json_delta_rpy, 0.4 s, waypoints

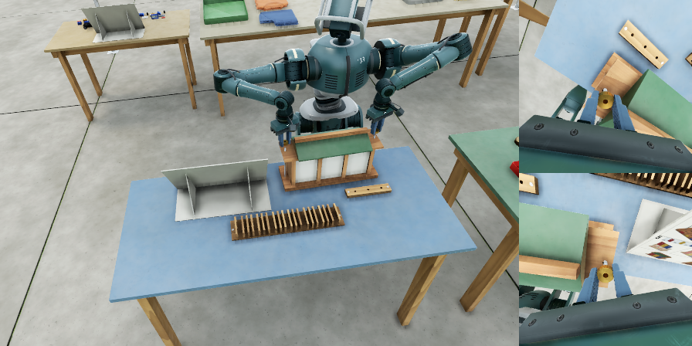R 319 -306 228, 0 0 -100, 40 -91 0, 25. L 310 100 225, -1 0 -100, 40 -92 0, 25. Base. Camera 1494 -514 1203, -72 5 -69, 13 99 -5

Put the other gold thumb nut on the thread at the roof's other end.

{"right": {"position": {"x": -0.2, "y": 0.4, "z": -4.5}, "rotation": {"roll": 0.0, "pitch": -0.1, "yaw": -0.1}, "grip": 0.00}, "left": {"position": {"x": -0.2, "y": 0.0, "z": 0.0}, "grip": 0.00}}
